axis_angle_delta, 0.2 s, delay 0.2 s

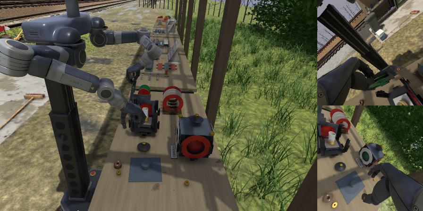R 365 -320 300, 0 -1 -100, 87 50 0, 58, tips 15 10 124, 24 83 125, 6 83 125, -10 40 66, -21 39 59. L 317 61 355, -6 0 -100, 100 2 -6, 0, tips 14 -40 124, 23 -50 124, 6 -51 125, -10 -43 56, -22 -41 51. Base. Camera 480 -1100 841, 0 87 -48, 100 2 5

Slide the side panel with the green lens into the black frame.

right position: 0.0 0.1 0.0; rotation: -1.00 0.07 0.03 0.1; gripper: 5.7; thumb: 0.0 0.0 0.0; index: 0.0 0.0 0.0; middle: 0.0 0.0 0.0; ring: 0.0 0.0 0.0; little: 0.0 0.0 0.0
left position: 0.0 0.1 -0.8; rotation: -0.14 -0.75 -0.65 0.6; thumb: 1.2 -5.6 -4.8; index: -0.5 2.4 -1.4; middle: -0.3 2.5 -1.9; ring: 0.0 0.1 0.0; little: 0.0 0.0 0.0
base: 0.0 0.0 0.0
